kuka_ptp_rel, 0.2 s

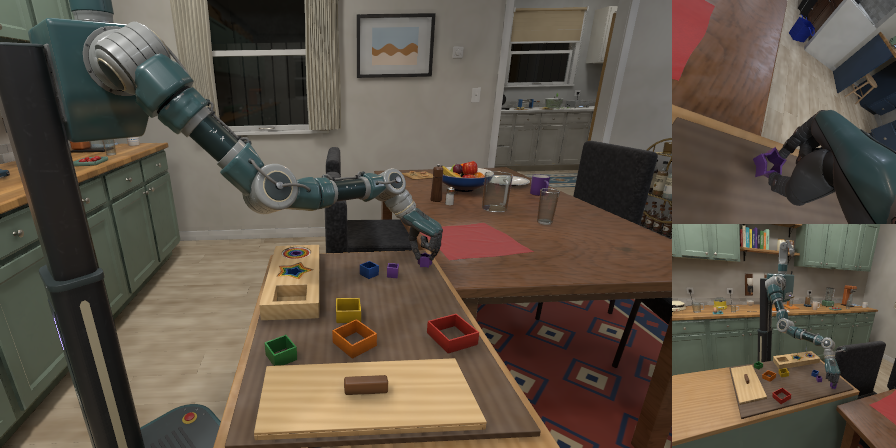R joints 31 23 -3 54 -8 -62 54, 625 -451 57, 1 0 -100, 54 -84 1, 10, tips 15 29 124, 15 63 125, 6 44 68, -10 40 61, -21 40 55. Torso joints 845. Base. Camera -205 -971 492, 65 68 -34, 72 -70 -2

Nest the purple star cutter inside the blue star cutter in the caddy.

PTP_REL {A1 -0.62, A2 1.24, A3 -0.61, A4 4.48, A5 1.68, A6 -3.83, A7 -0.46}
GRIP(0.0)
SET_middle({middle_x 0.0, middle_y 0.1, middle_z -1.0})
SET_ring({ring_x 0.0, ring_y 0.0, ring_z -0.9})
SET_little({little_x -0.6, little_y -0.2, little_z -1.8})
